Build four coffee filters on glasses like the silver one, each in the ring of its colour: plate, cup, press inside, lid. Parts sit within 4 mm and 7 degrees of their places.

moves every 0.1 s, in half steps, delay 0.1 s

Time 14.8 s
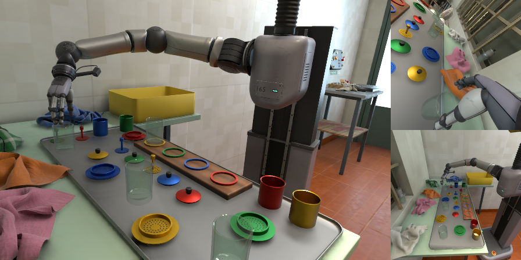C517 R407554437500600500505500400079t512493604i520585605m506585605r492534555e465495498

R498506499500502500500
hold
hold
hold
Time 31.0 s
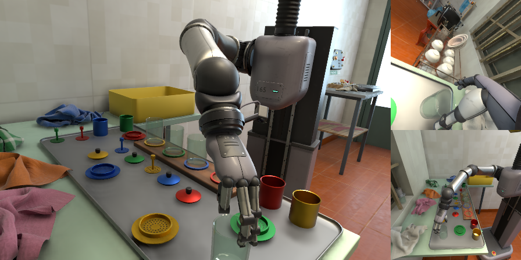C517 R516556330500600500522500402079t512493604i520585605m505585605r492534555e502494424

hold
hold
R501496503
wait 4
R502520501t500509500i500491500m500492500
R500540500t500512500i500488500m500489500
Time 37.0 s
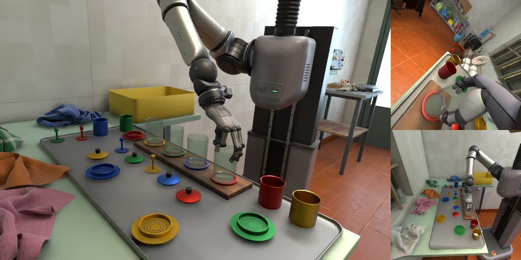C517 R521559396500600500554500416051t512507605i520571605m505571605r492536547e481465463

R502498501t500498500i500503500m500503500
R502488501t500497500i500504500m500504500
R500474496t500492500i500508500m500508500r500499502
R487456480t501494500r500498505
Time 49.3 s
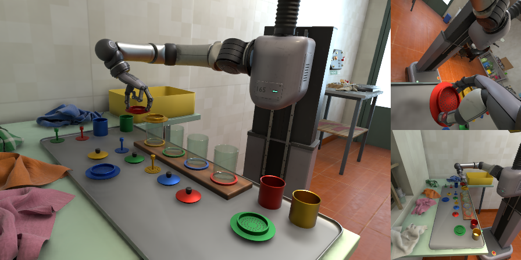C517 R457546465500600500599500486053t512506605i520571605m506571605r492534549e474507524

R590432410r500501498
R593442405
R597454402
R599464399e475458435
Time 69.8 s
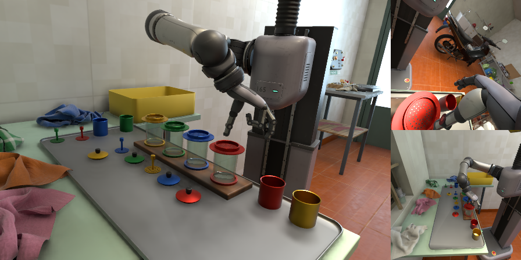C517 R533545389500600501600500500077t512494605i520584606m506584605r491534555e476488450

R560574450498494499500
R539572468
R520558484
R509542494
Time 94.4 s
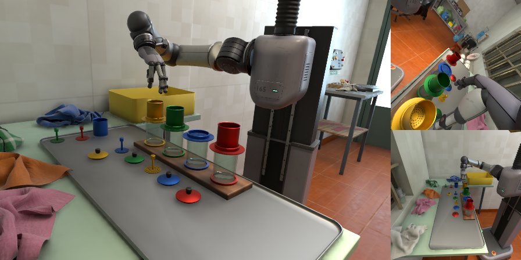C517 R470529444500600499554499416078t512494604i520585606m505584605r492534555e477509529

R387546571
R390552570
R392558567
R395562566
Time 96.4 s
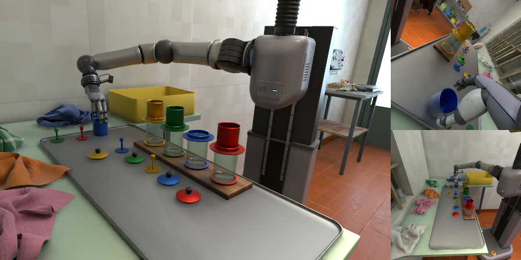C517 R418566478500600500554500416063t513502605i520577606m505577605r492534555e471505519

R501522498t500505500i500490500m500495500
Rt500505500i500497500m500495500
Rt500504500i500497500m500495500
Ri500500499m500498500
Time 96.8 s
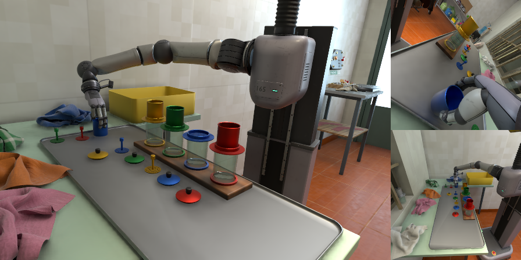C517 R418570478500600500554500416047t513509605i520569606m505569606r492534555e470506517

Rt501510499i499496499m500496499r500500498
R503496499t501516498i499493499m500494498
R503484499m500493498r500500497
R504466498t501517497i499491499m500491498
R513436491t501516498r500500498
R524410484r500500498
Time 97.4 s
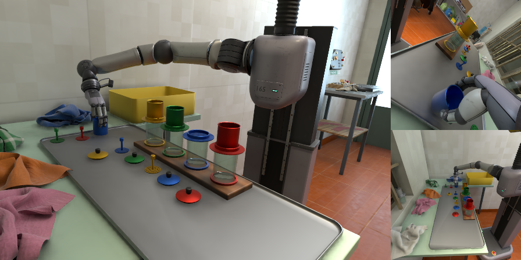C517 R418567478500600500554500416045t513511604i520569605m505568605r492534552e471506519

R542392470500502500500t500516498r500500498
R560384460
R575388448500504500500r500500498
R587394441500504500500
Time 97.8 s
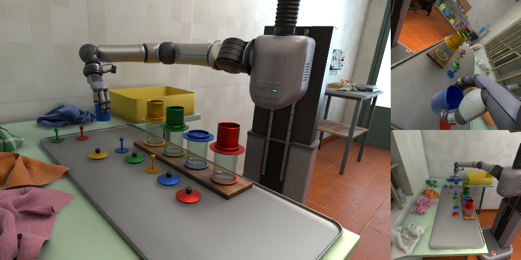C517 R425550473500600500553500415045t512511604i520568605m505568605r492534550e475508526

R594404434500504500500
R600414431500506500500r500501498
R605422427501506498500
R609430424501508498500
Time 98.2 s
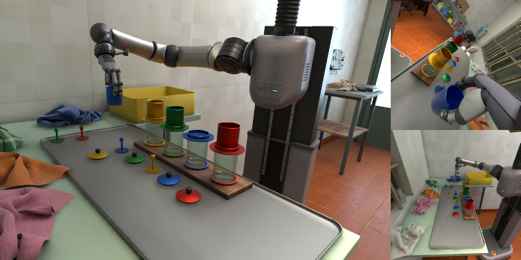C517 R437536464499600500551500414045t512511604i520568605m505568605r492534548e477510529

R611436421
R612442419498508499500r499501500
R615450419498508499500
R618456418498508499500
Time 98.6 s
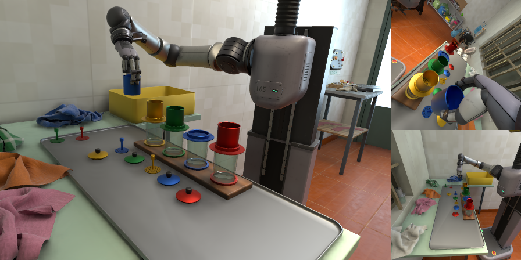C517 R455525451499600501548501412045t512511604i520568605m505568605r492535547e477509528

R619466416499508497500
R620474415499508497500
R620486415499508497500
R621500416500508500500
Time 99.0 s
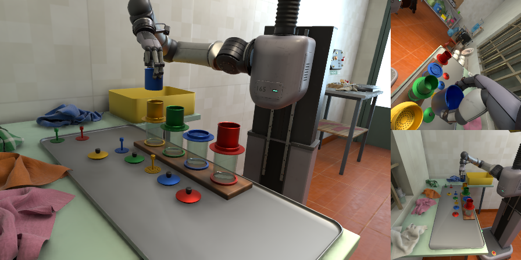C517 R474519437500600500543500410045t512511604i520568605m505568605r491536547e474503524

R619518416e474454439
R615538419498506499500
R600562428
R581582442498504499500
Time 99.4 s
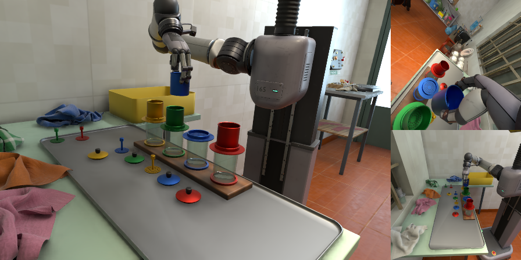C517 R495522422500600501539501408045t512511604i520568605m505568605r491536547e469494511

R558586461
R535580477
R517564487
R509548494
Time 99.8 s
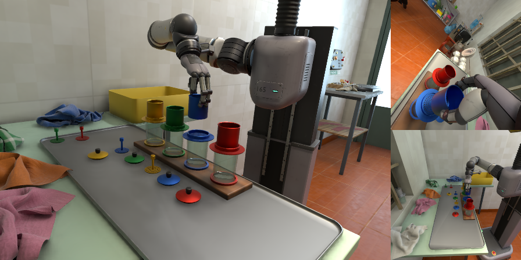C517 R504534416500600500538500408045t512511604i520568605m505568605r491536547e467492505

R504528498
hold
hold
hold
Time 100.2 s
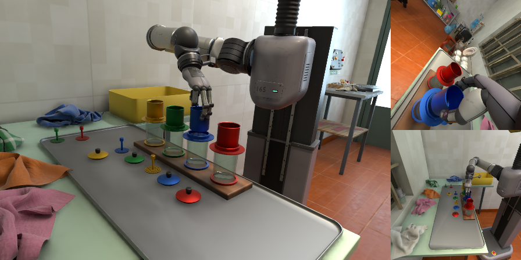C517 R505540415500600500538500408045t512511604i520568605m505568605r491536547e466494504

R501504498
R500510500
R500520500
R500524500
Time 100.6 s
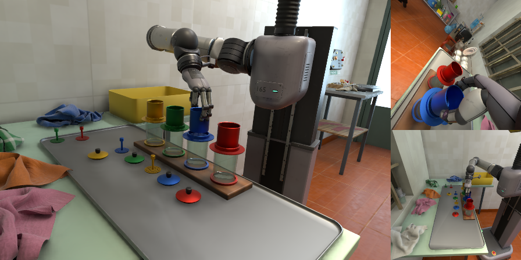C517 R505541415500600500538500408045t512511604i520568605m505568605r491536547e466494504

R500520500
hold
hold
R503500499
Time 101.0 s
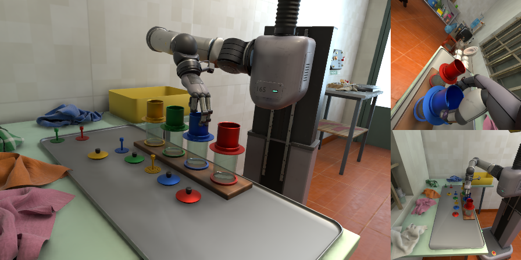C517 R504544415500600500538500408045t512511604i520568605m505568605r491536547e466495505

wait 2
R501502498t501508499i500496500m500495499
R502502497t499500500i500499500m500499500
Rt500498500i500502500m500502500
Rt500498500i500503500m500503500
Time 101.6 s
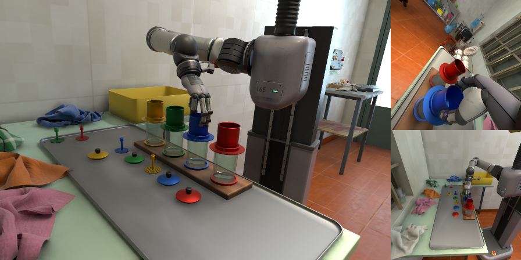C517 R504545415500600500538500408047t512509604i520569605m505568605r491536547e466495504

R503488499t500497500i500504500m500504500
R503474499t500492500i500508500m500508500r500499502
R503454499t500491500i500509500m500509500r500499504
R503444499r501498505
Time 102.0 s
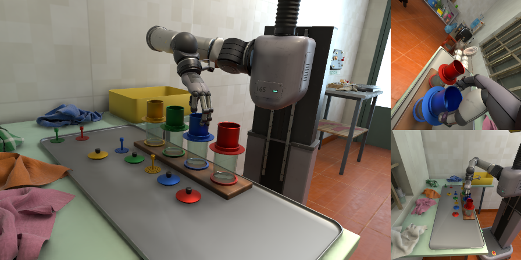C517 R504541415500600500538500408062t512502605i520577605m505577605r491535549e466494504

R503454499r501499505
Rr500499504
Rr500500503
hold
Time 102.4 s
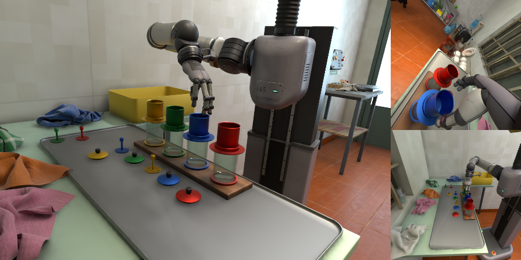C517 R505536415500600500538500408068t512499604i520580605m505580605r492534554e467492505

hold
R491482504500502500500t501508500i500491500m500491500
R476466508500504500500t501512500i500487500m500488500
R440462521500508500500t500512500i500487500m500488500
R406472533500514500500t500511500i500488500m500488500
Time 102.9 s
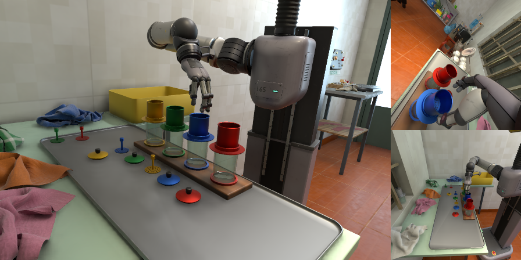C517 R503534415500600500538500407056t513505605i520573605m505573605r492534555e467492506

R379492542498520499500t500511500i500489500m500488500
R367506546497524501500t500510500i500495500m500495500
R365520545497528501500t500503500i500496500m500495500
R367528546499530502500t500503500
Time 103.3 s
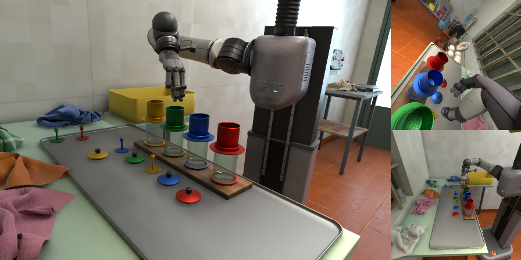C517 R483531422500600498527498404028t513519605i520560605m505560605r492534555e471501519

R367534546499532502500
R367536546499534502500t500508498i499495499m500496499r500500499
R367540546499536502500t500502500i500499500m500499500r500500501
R368542545499536502500m500501500
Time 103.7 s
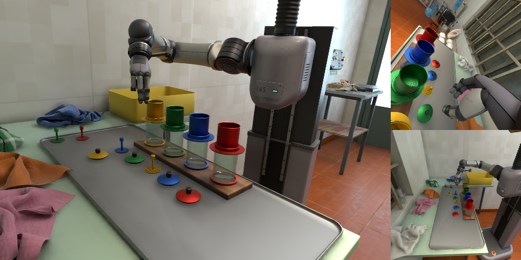C517 R463536429500600498511498401023t513521604i520557605m505557605r492534555e474506524

R370544546499536502500r500500501
R370546546497536501500m500501500
R371546544497536501500
R371548544497534501500
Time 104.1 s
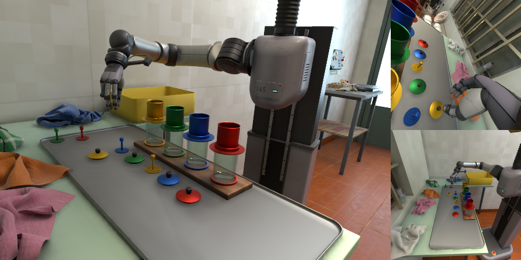C517 R442543437499600497491497400023t513522605i520557605m505558605r492534556e476509527

R371550544499534502500
R373552545499532502500
R374552543499530502500
R374552543499528502500
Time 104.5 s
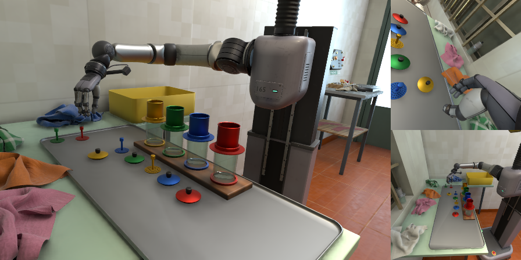C517 R420551445499600495472495404023t513521605i520557605m505558605r492534556e475508525

R377554541499524502500
R386554539499520502500
R404550532499516502500e467498425
R425546526500512504500
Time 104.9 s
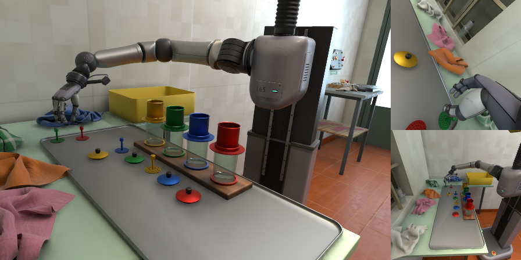C517 R400561452499600495459495409023t513521605i520557605m505558605r492534556e469504515

R454538513
R479530508501504503500
R494518501
hold
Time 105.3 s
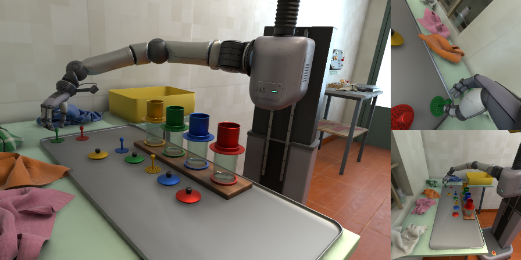C517 R390568456497600495454494411023t513521605i520557605m505558605r492534556e466505506

hold
hold
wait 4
R504496500
hold
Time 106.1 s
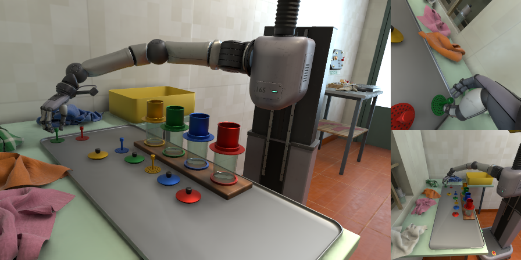C517 R390569456497600495454494412023t513521605i520557605m505558605r492534556e466506506

hold
R502498501
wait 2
R503500499t500506500i500495500m500495500
R502502501
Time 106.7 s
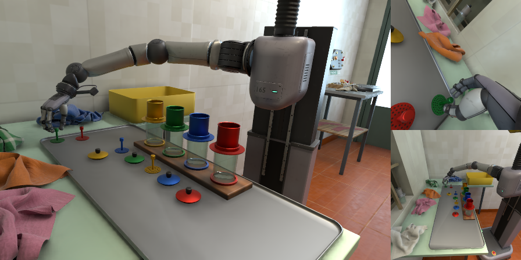C517 R390569456497600495454494412023t513521605i520557605m505558605r492534556e466506506

Ri500495500m500495500
R502502501t500505500i500495500m500495500
Rt500505500i500495500m500495500
Rt500505500i500495500m500495500
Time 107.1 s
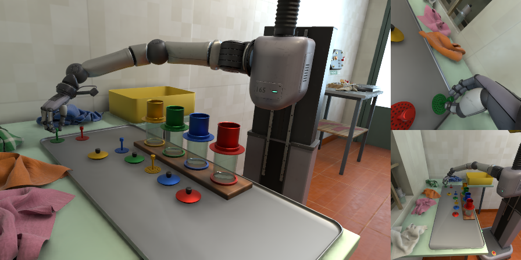C517 R390570456497600495454494412011t513527605i520551605m505552605r492534556e466506506

Rt500502500i500496500m500495500
R503496499t500502499i499498499m500499499
R504484500t501507498i499497499m500498499r500500499
R508468498t501512496i498496498m500497498r500500497
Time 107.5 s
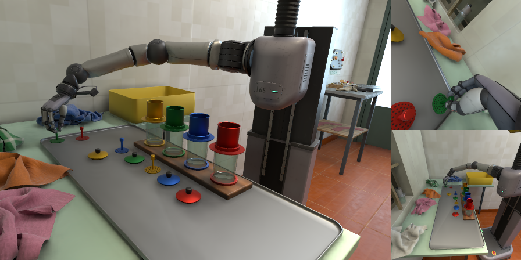C517 R390570456497600495454494412006t512529605i520548606m505548605r492534556e466506506

R527442495500496500500i499495498
R550420489500492500500t501511496i499494498m500495498
R577406482498486499500r500500498
R598406479498482499500t501510497r500500498
